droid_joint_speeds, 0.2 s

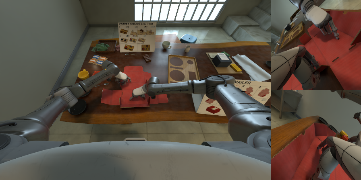R joints 52 36 -89 98 69 -31 -22, 504 -15 14, 1 1 -100, -3 100 1, 73, tips 9 -11 132, 16 111 134, 7 47 80, -11 44 71. L joints 40 28 -49 80 64 -64 -47, 647 122 42, 9 18 -98, -6 98 17, 2, tips 17 -33 124, 23 -51 132, 5 -49 120, -13 -130 126. Torso joints 822. Base. Head 0 57. Camera 124 0 757, 54 0 -84, 0 -100 0

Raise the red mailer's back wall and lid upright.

[0.00, 0.00, 0.00, 0.01, -0.01, 0.00, 0.01, 0.43, 0.000, 0.000, 0.000, 0.000, 0.000, 0.000, 0.000, 0.000, 0.000, 0.000, 0.000, 0.000, -0.08, 0.08, 0.01, 0.28, -0.08, -0.06, 0.16, 1.00, 0.000, 0.000, 0.000, -0.003, 0.026, -0.014, -0.001, 0.005, -0.008, 0.000, 0.000, 0.000, 0.000, 0.000, 0.000, 0.00, 0.00, 0.00]
